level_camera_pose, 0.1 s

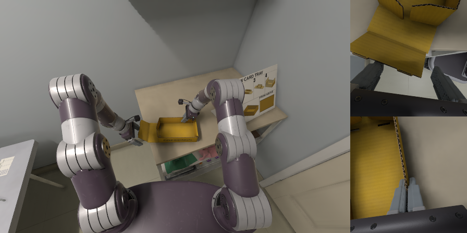R 54 701 527, -42 91 4, -1 -5 100, 6. L -210 704 411, 40 91 14, 21 5 -98, 94. Base. Camera 737, 0 78 62, 100 0 0
R514675382458591504499495600006 L448676353540591514521505402094 B500500500

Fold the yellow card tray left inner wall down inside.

R513677382459591499499501600000
